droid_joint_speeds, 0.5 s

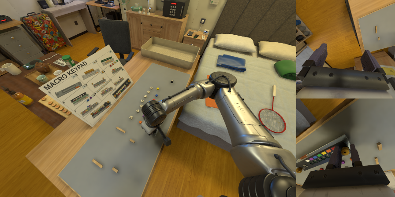R joints 81 43 -90 133 81 -90 -103, 362 -140 66, 0 0 -100, -23 97 0, 27. L joints 159 74 -129 117 117 -108 41, 351 407 337, 0 0 -100, 0 -100 0, 94. Torso joints 281. Base. Head -30 54. Camera 223 -36 571, 51 -29 -81, -50 -87 0

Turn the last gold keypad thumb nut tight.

[0.00, 0.00, 0.00, 0.00, -0.01, 0.00, 0.00, 0.86, 0.00, 0.00, 0.00, 0.00, 0.00, 0.00, 0.00, 0.00, 0.000, 0.000, 0.000, 0.000, 0.00, 0.00]
